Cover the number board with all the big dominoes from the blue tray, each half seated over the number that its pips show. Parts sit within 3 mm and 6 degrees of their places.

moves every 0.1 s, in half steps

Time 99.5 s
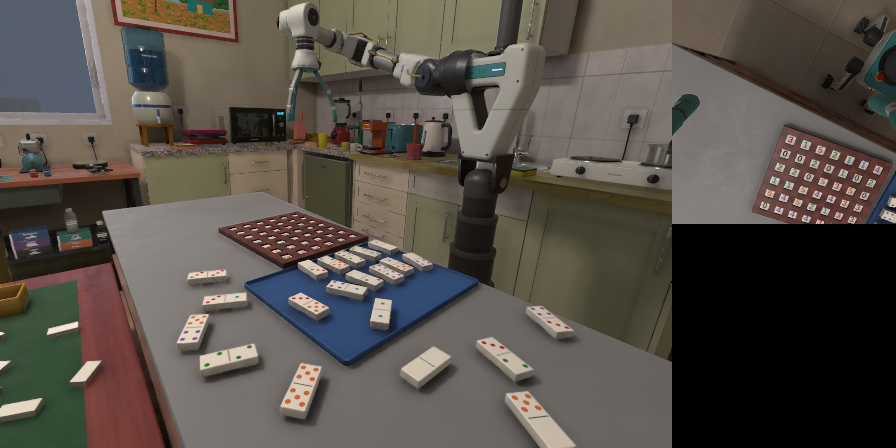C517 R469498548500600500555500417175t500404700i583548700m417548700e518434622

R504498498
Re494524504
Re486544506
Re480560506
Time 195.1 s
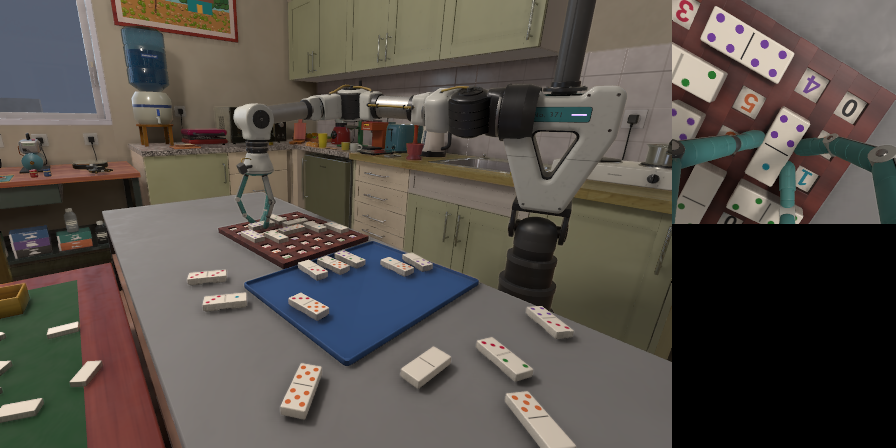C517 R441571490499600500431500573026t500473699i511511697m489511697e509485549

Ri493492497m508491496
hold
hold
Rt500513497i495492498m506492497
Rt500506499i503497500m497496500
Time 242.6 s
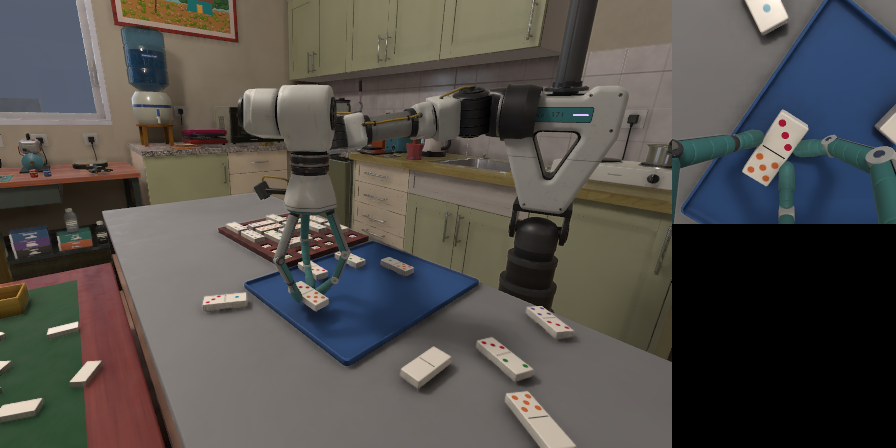C517 R486567385500600500567500574025t500472699i510511697m489510697e491506474

R469440580500504500500i492487496m505492498
R459454607t500515496i494487497m503492499
R452470625500504500500i495486497m504491498
R450482633500504500500
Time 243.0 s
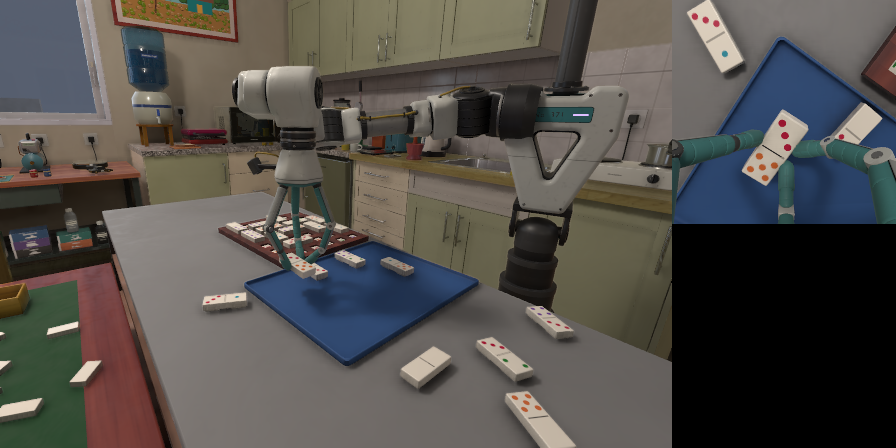C517 R479559402500600500569500573024t500472699i509510698m489509697e489503487

R450490635500504500500i496485496m503490497
R450494635500504500500
R450496635502504500500m502491498
R450498635502504500500
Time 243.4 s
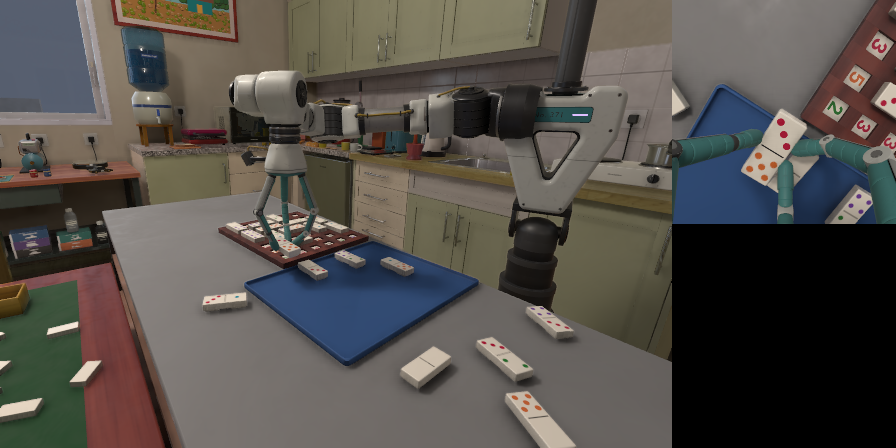C517 R471558420500600499570500572024t500471699i509509697m489508697e490500507

R450500635502504500500i497486497m501491499
R450504633500504500500
R453510623500504500500
R459518605t500517496i498485497m500491499
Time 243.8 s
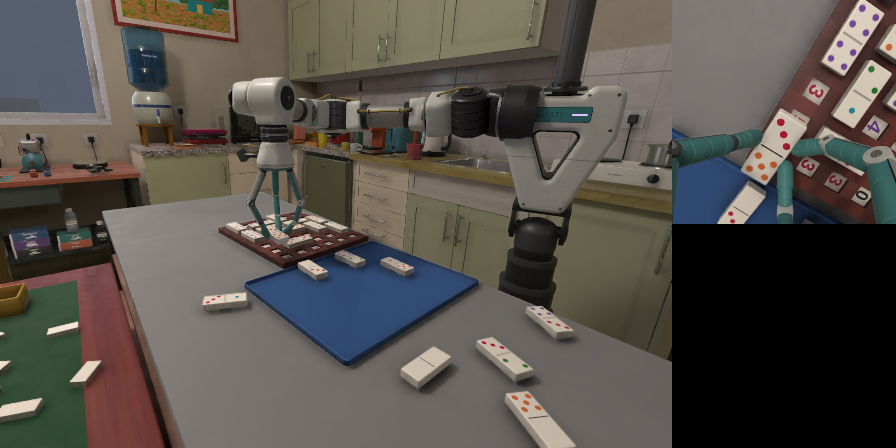C517 R462560443500600500572500570024t500471699i509509698m488508697e495495524

R471526578
R483530552502502500500
R492524528
R498512512500502502500i497486497m499490499
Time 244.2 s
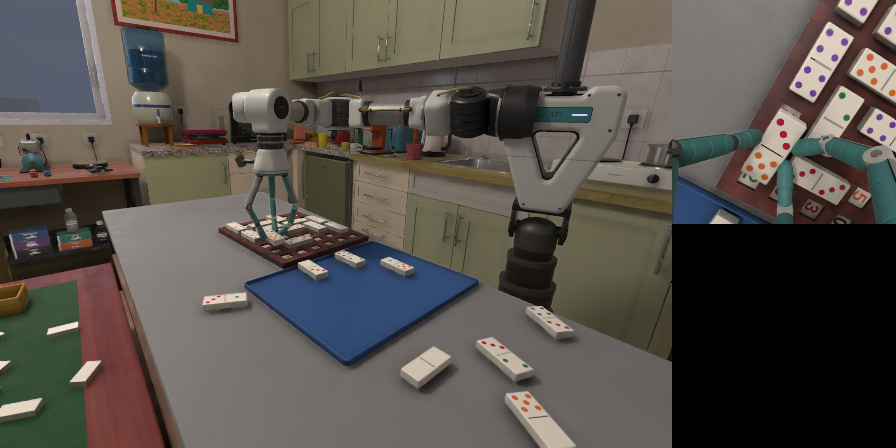C517 R458564451501600500572500569024t500471699i510508698m488508697e498493531

hold
hold
hold
hold
R502508502500492500500
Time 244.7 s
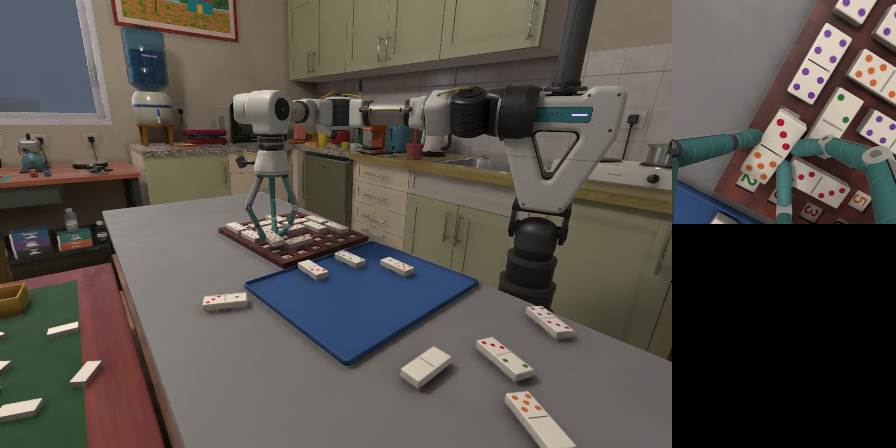C517 R458565451500600500573500569024t500470699i509508698m488507698e498492532

R502518504500488500500
R502526504500488500500
R502524502500492500500
R502520500
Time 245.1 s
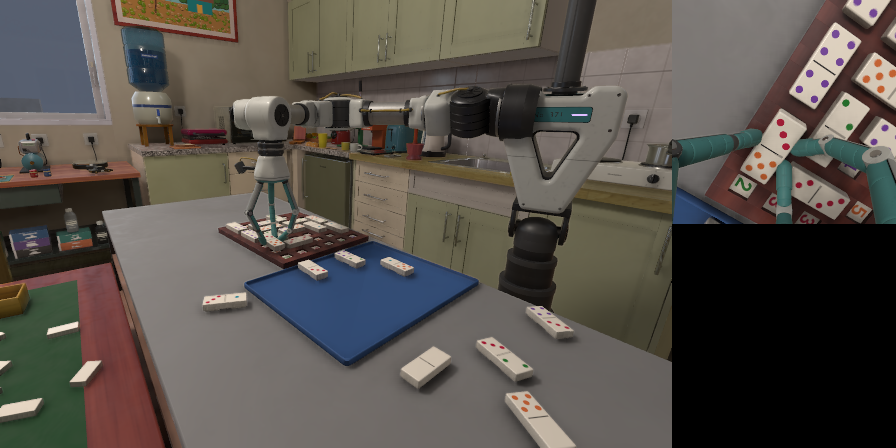C517 R458568452500600500569500573024t500470699i509508698m488507698e498493532

R502514500
hold
hold
R504500500
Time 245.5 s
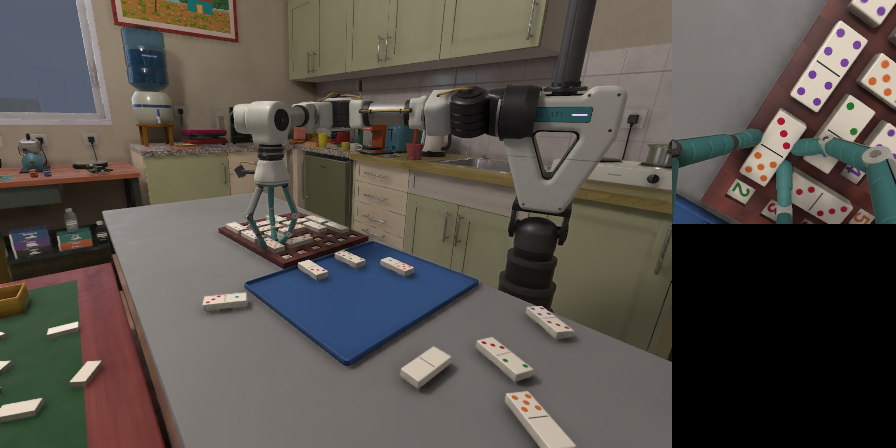C517 R458570452500600500568500573024t500470699i510508698m488507698e498493532

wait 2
Rt500509498i499493498m500495499
R504496500t500501500i499500500m500500501
Rt500499500i501500500m499500500
Rt500499500i502501500m498501500
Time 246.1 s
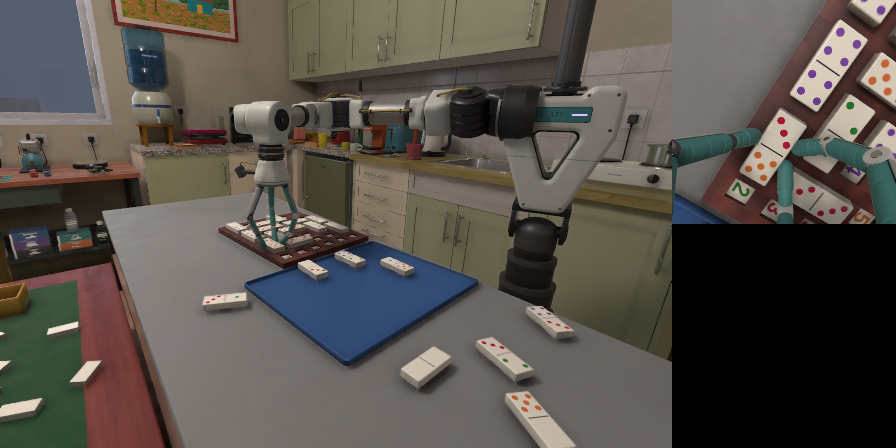C517 R458570452500600500568500573026t500469699i510510698m488508698e498493532

R502490500t500498500i503500500m497501500
R502480500t500498500i503501500m496501500
R504464498t500495500i510504501m488505501
R512450490500502500500t500496500i513505501m489506501
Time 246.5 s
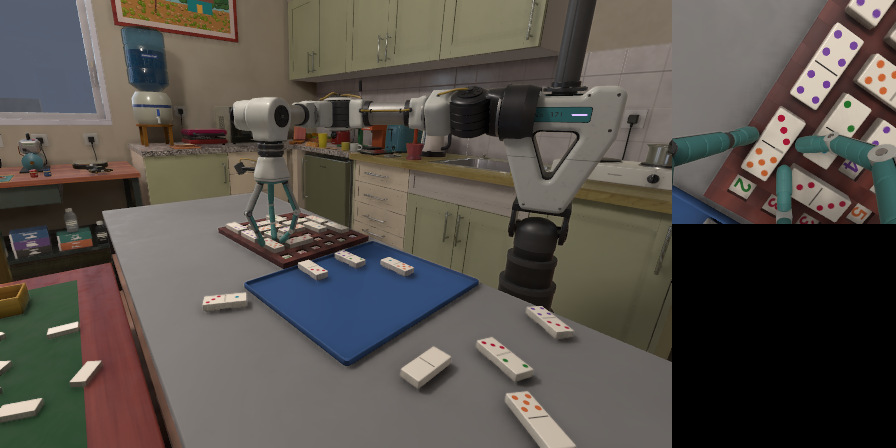C517 R458568452500600500568500573039t500465699i517512699m480511698e498493532

R530442470500506500500t500499500m491505501
R551442445500508500500t500503500i506502500m496502501
R573454419500512500500t500504500i503501500
R589470403500512500500t500504500
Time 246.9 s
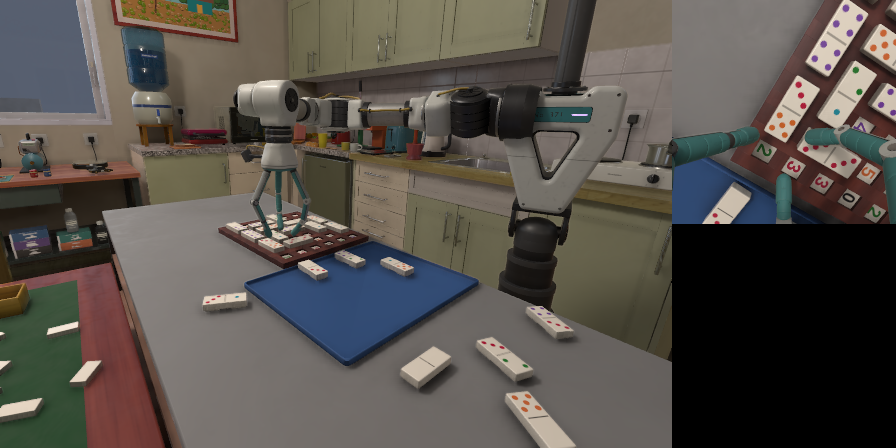C517 R464560445500600500571500571049t500466699i525515699m474515699e496494529

R599488393500514500500t500503500e471524422
R599502393500514500500
R591518403500514500500
R577530417500512500500t500501500
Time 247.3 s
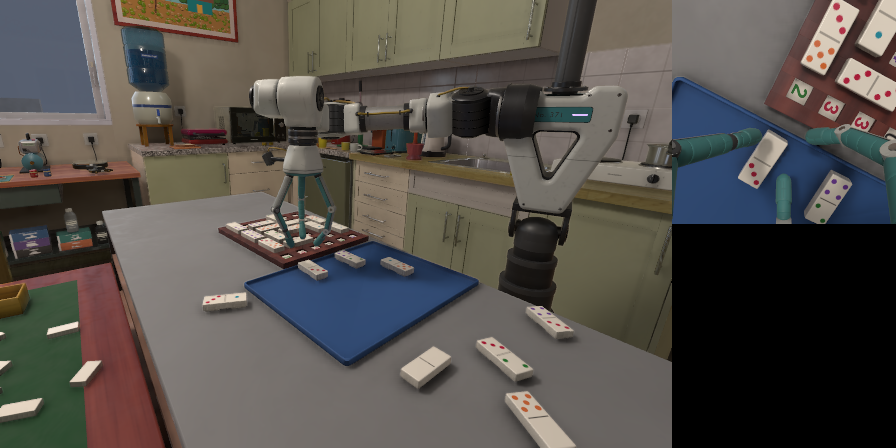C517 R480560427500600500577500564048t500469699i526515699m474515699e492498516

R555542441
R536544466500506500500
R520532484
hold
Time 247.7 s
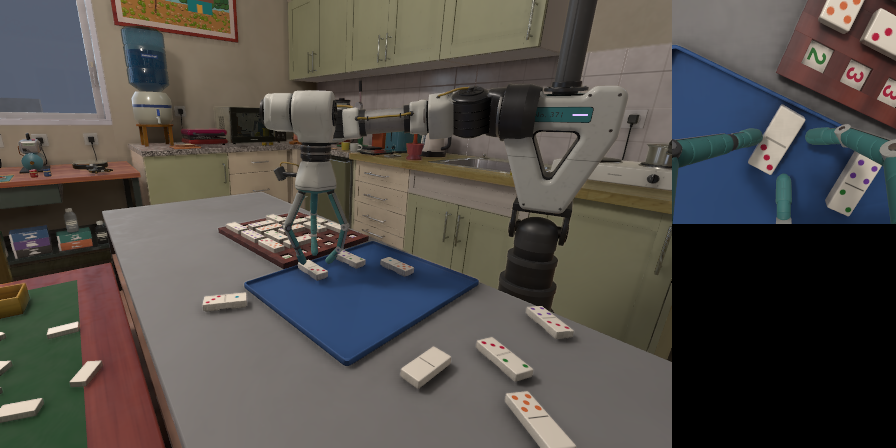C517 R486567421500600500579500562047t500470699i526515699m474515699e491501510

hold
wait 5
R502498502
hold
hold
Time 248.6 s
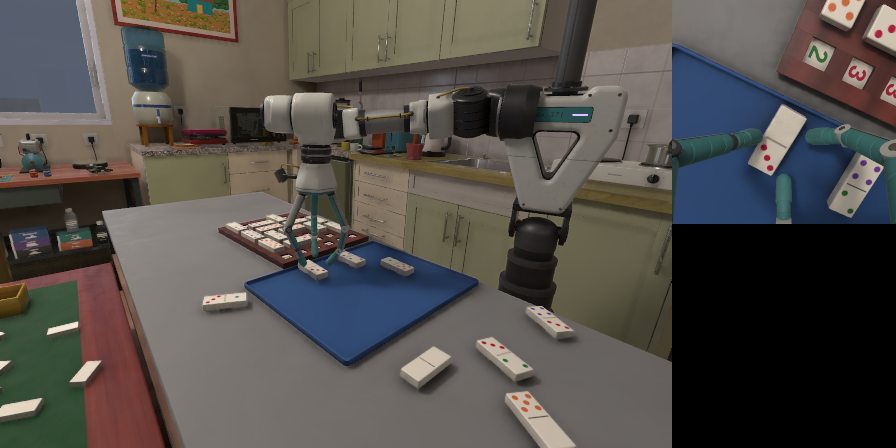C517 R486567421500600500579500562047t500470699i526515699m474515699e491502510

hold
R502508500
R500516498
R500522498
R502520498
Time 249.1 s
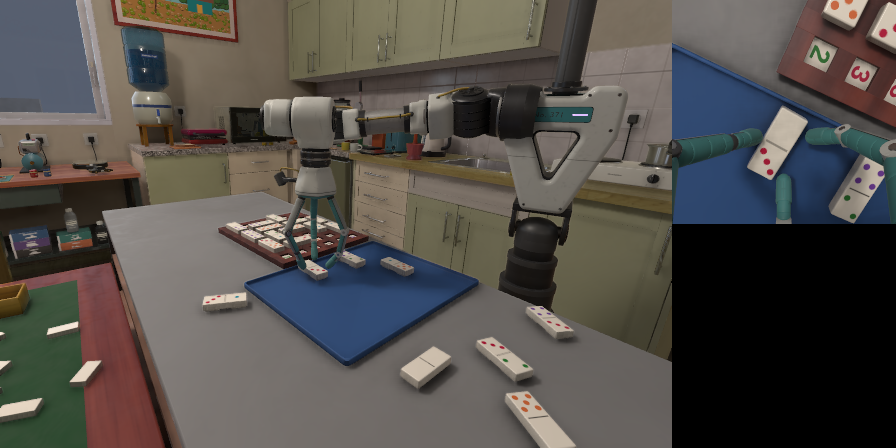C517 R486570421500600500579500562047t500470699i526515699m474515699e491502510

hold
hold
hold
hold
R502500502t500503500i498499500m502499500
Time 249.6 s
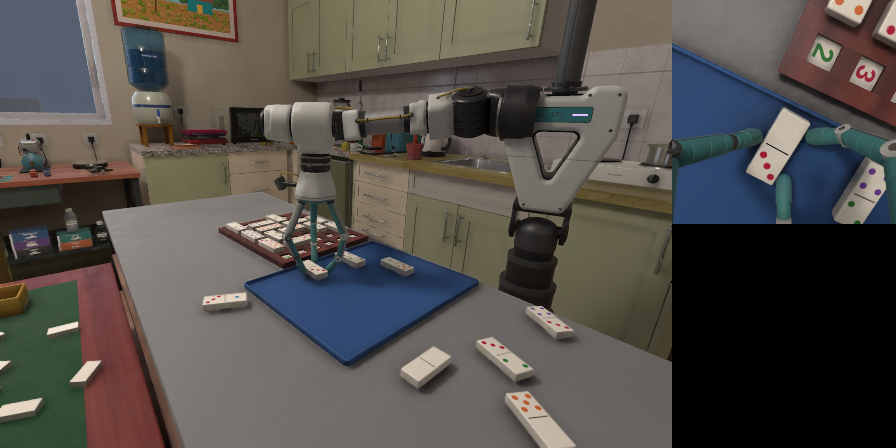C517 R486571421500600500579500562047t500470699i526515699m474515699e491503510

Rt500505500i496498500m504498500
R502500500
Rt500505500i496497500m504498500
Rt500499500i496497500m499500500
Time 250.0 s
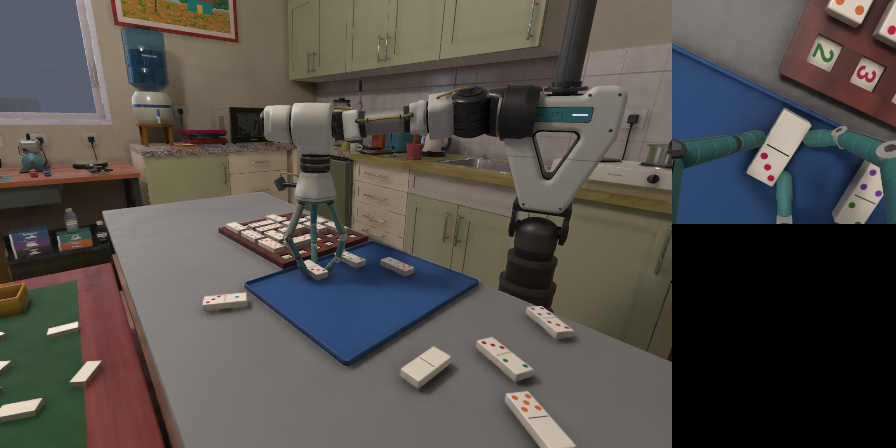C517 R486572421500600500579500562040t500474700i523514700m477514699e491503510

Rm499500500
Ri496497500
Rt500502500i499499500m501499500
R504494502t500508498i494496498m508495498
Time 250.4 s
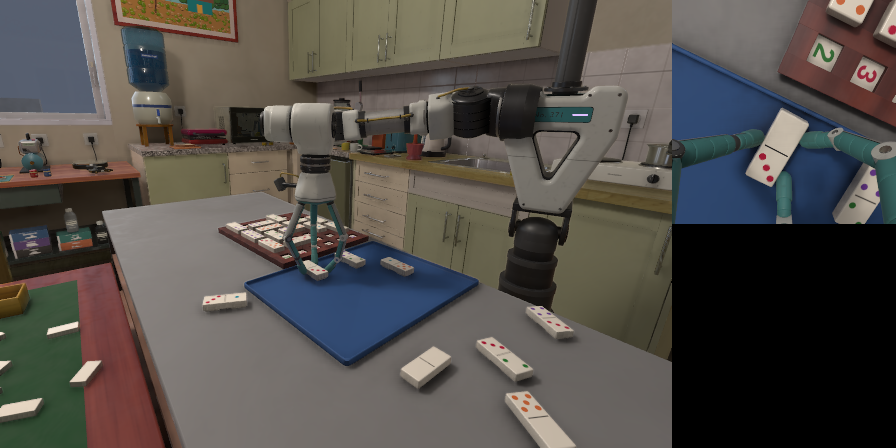C517 R486572421500600500579500562039t500472700i520513700m477514699e491503510

R504486502t500513497i488492496m514492496
R504472502500502500500t500515496i484489494m517490495
R502458500500506500500t500515496i486488495m511491496
R502452504500516500500t500517495i490488496m508490497
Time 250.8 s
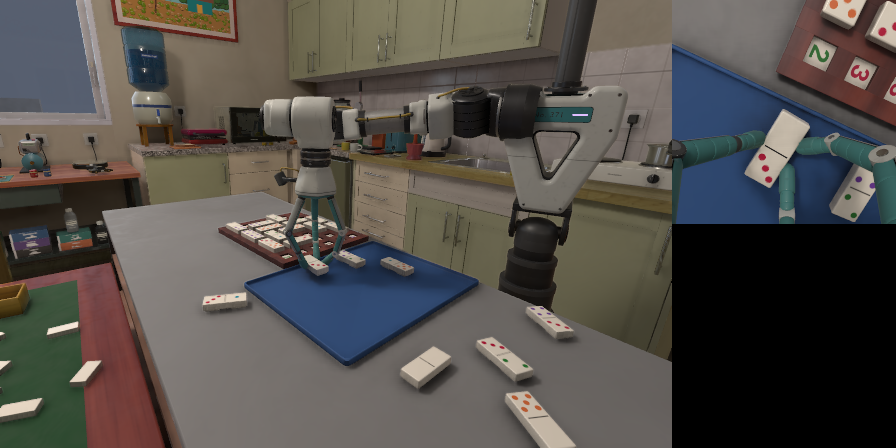C517 R486568421500600500580500560028t500474699i513512698m486512697e491502510

R502452508500528500500t500516496i493487496m504490498
R504456518500540500500
R506460530500548500500i494486496m504489497
R508466538500552500500
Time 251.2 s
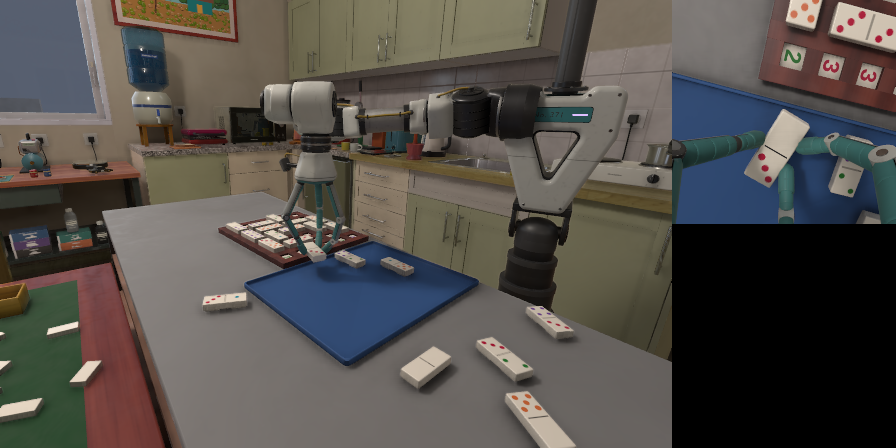C517 R486562423500600500589500546028t500474699i513512698m485511698e491500511

R509472546500554500500i495485497
R509480550502554500500m503489498
R509484552502554500500
R509490552502554500500i495485496m501489498
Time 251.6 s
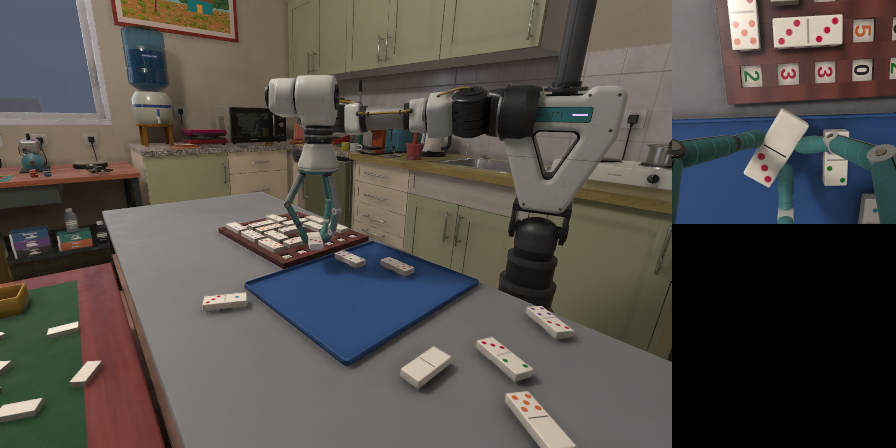C517 R487559431500600500599500514028t500473699i514511698m485510698e493498518

R509492554500554500500
R509494554500554500500i496485496m501489498
R511496554500554500500
R511498554500554500500
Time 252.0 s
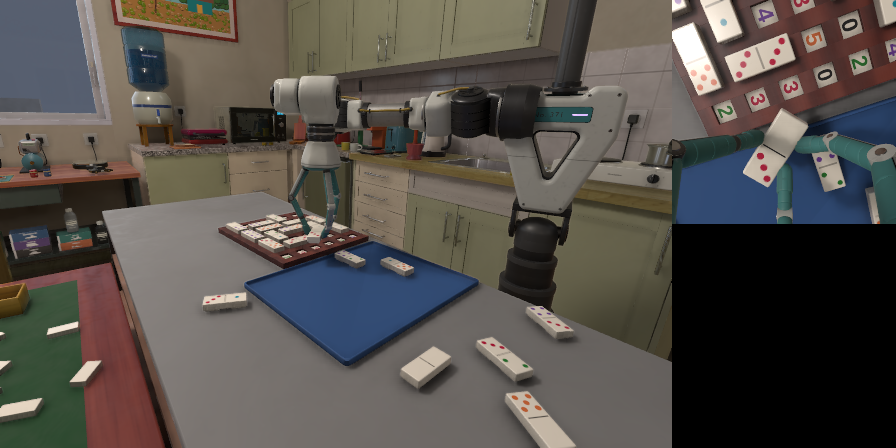C517 R488558440500600500599500485028t500472700i514510698m485510698e496494527

R509500552500554500500
R509502552500554500500
R509504552500554500500t500518495i497486497m500489498
R509508552500554500500
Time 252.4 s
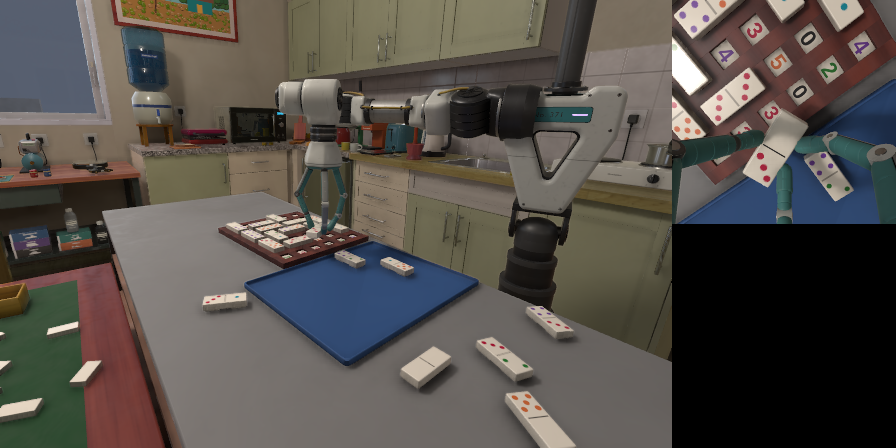C517 R489559448500600500590500457028t500472700i513510698m485509698e500490535

R509514550500554500500
R509518542500550500500
R506522534500544500500
R506522522500536500500
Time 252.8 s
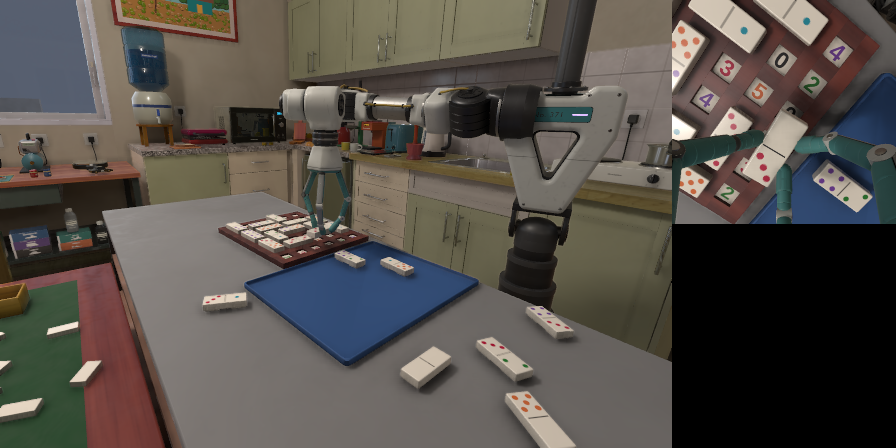C517 R489562454500600500577500437029t500472700i513510698m484509698e504486542

R504518512500526500500
R504512506500516500500
hold
R502500500500504500500
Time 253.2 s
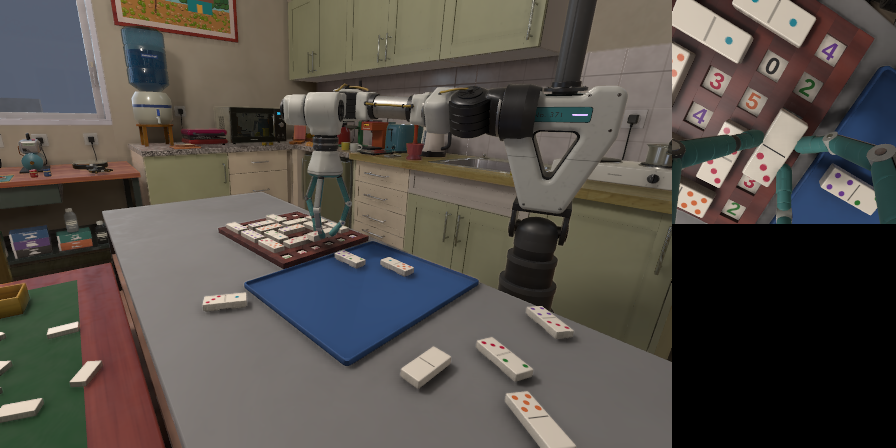C517 R490565455500600500569500428029t500472700i513510698m484509698e505485543

hold
R502496500
hold
R504498500
R506508500500496500500
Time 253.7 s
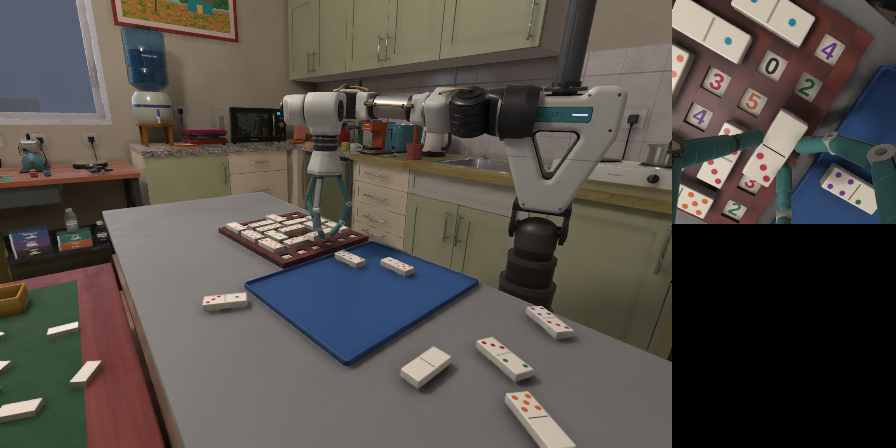C517 R489565455500600500569500427029t500472700i513510698m484509698e505485543

R506518500500492500500
R506524500
R504524500
R504520500
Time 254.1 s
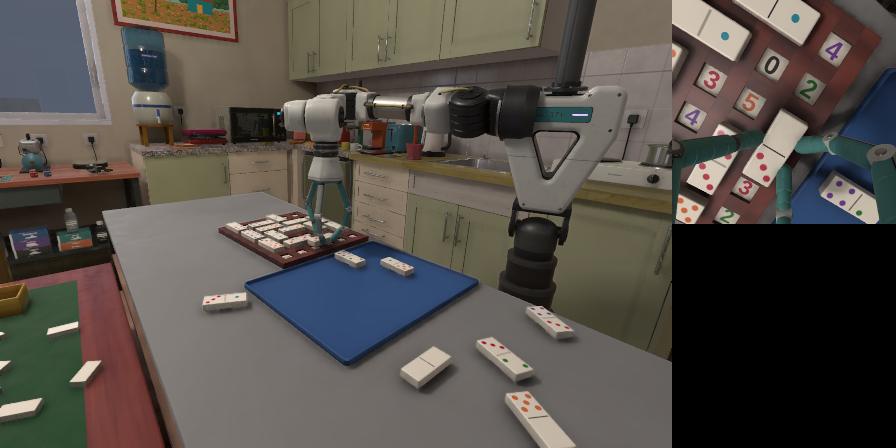C517 R490569455501600500571500430029t500472700i513510698m484509698e504486543

R502514500
R502508500
hold
hold
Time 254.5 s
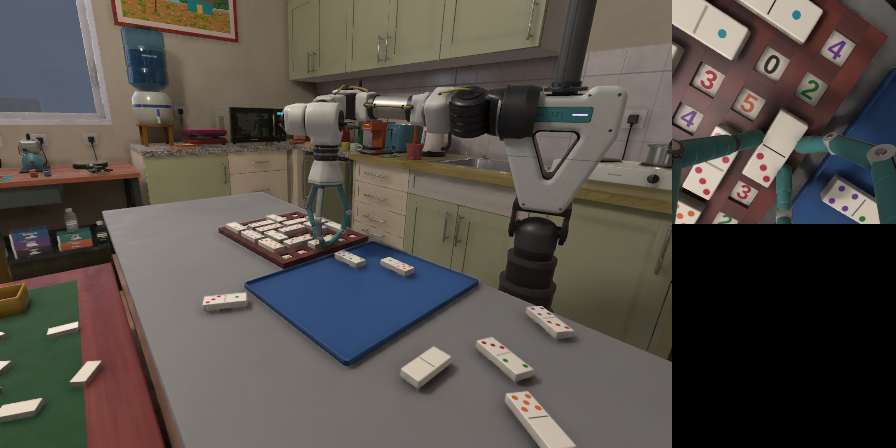C517 R490570455500600500571500430029t500472699i513510698m485509698e504486543

Rt500514496i497492498m501494499
R502496500t500505499i499497500m500497500
Rt500499500i501500500m499500500
Rt500498500m499500500
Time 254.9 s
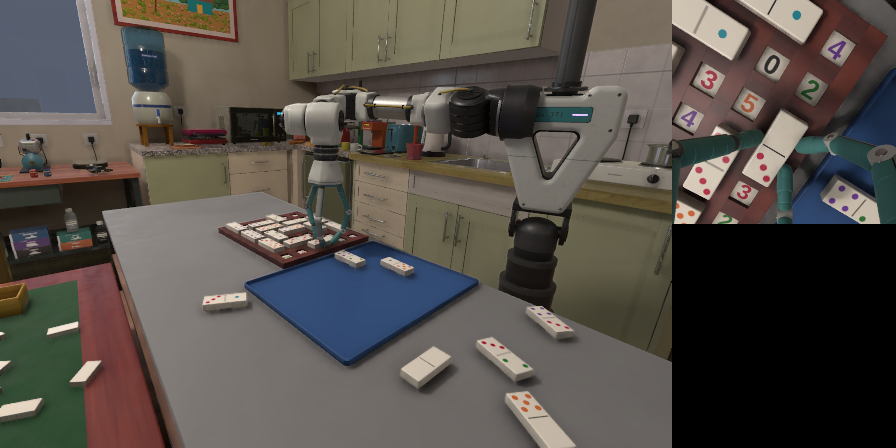C517 R490570455500600500571500430030t500471699i514511698m484510698e504486543

R504490500t500498500i502500500m498500500
R504480500t500498500i503501500m497501500
R506464496500498500500t500497500i505502500m495502500
R510450486500494500500t500497500
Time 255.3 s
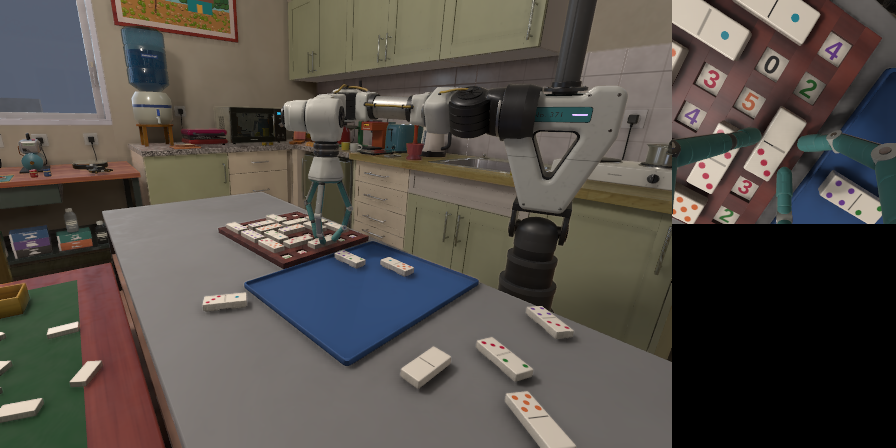C517 R490568455500600500571500430036t500468700i517512698m481511698e504486543

R524444460500488500500t500499500i507503501m495503501
R539446428500482500500t500502500i507502501m495502501
R555458395500478500500t500503500m496502501
R566470375500474500500i503501500m497501501e441560379
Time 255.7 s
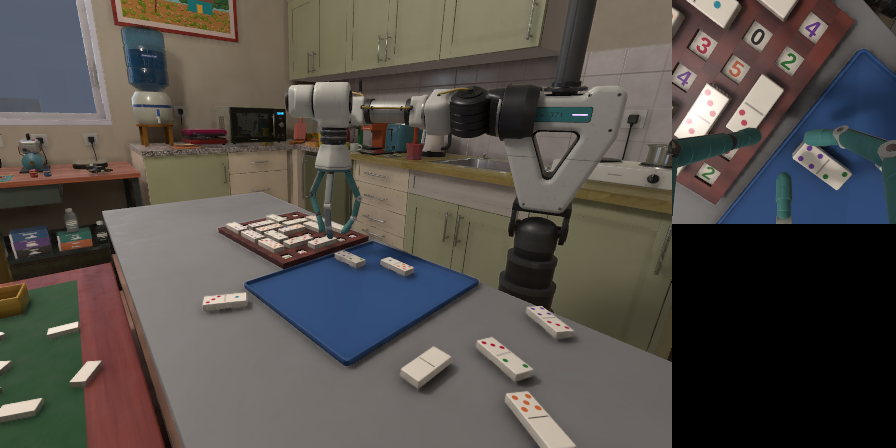C517 R496560444501600500578499437046t500469700i525515699m475514699e500490535

R570482365500474502500i502500500e442558359
R574488361500472502500
R574494359500472502500
R574496359500472500500
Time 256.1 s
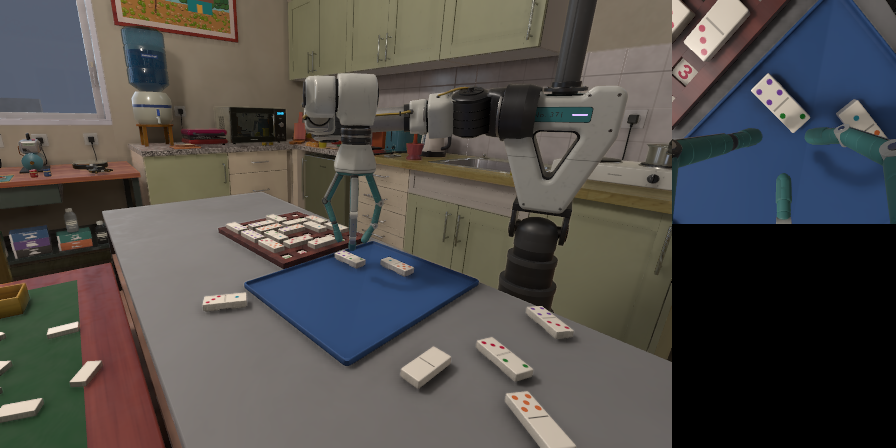C517 R505558425500600500585500448047t500469700i526515699m474515700e491500511

R574496359500472500500
R576498359500472500500
R576498359500472500500
R576498359498472500500e514512346
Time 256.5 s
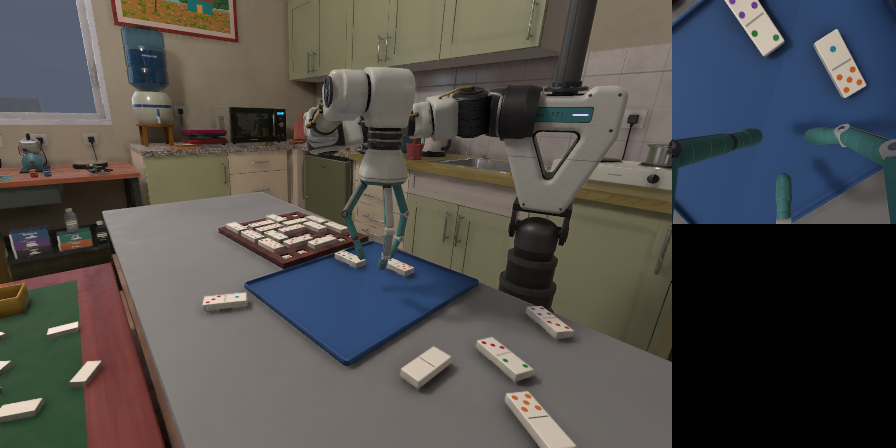C517 R517559403500600501592500461047t500469700i526515699m474515700e489506484

R574496361498472500500e518488356
R574498361498472502500e526480358
R574496361498472502500e536482358
R574498359498472502500
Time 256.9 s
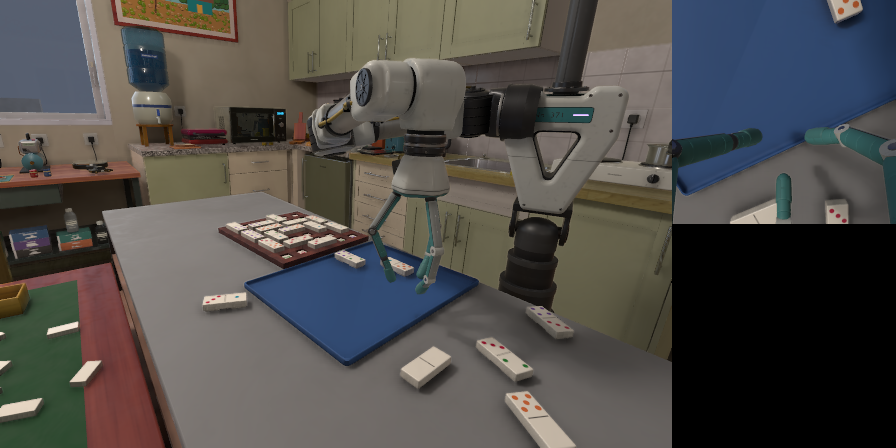C517 R529558378500600501597500478047t500469700i526515699m474515700e493504460

R574498359498472500500
R574498361498472500500
R574498361498472500500
R574498361498472500500
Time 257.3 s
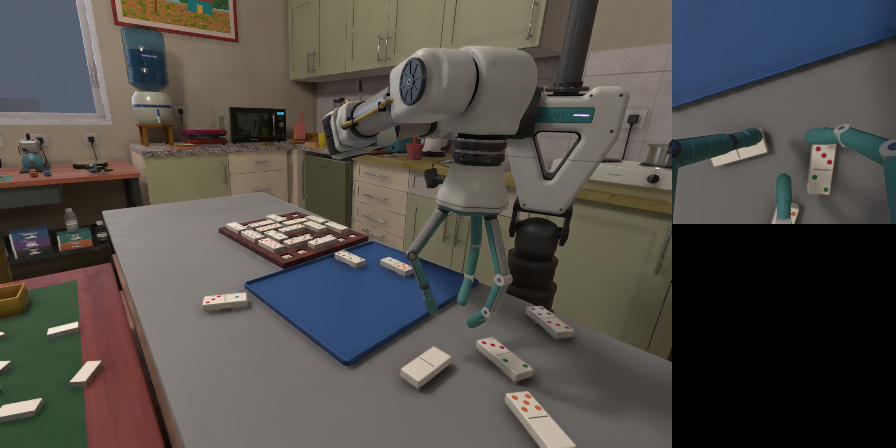C517 R539558359500600501600500491047t500469700i526515699m474515700e504503438

R574504361498472502500
R572512365498472502500
R567524377498474502500
R555538397498478500500
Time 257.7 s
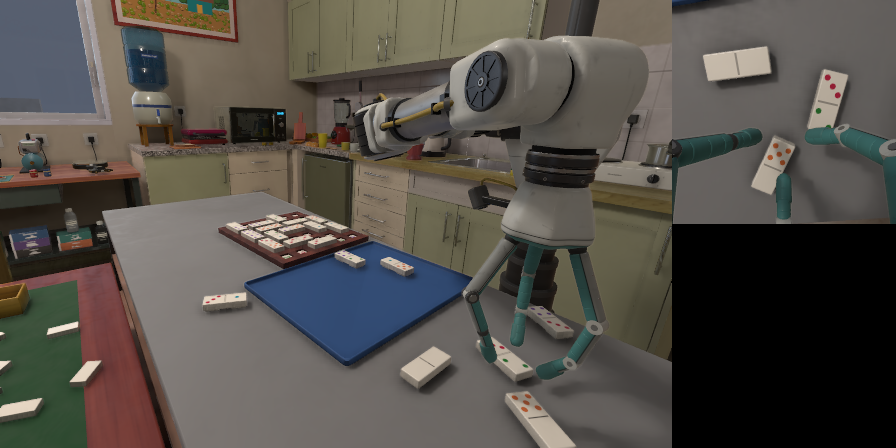C517 R552561335500600501600500508047t500469700i526515699m474515700e519500419

R539546428498482500500
R525546456496486500500
R514532480
R506518494
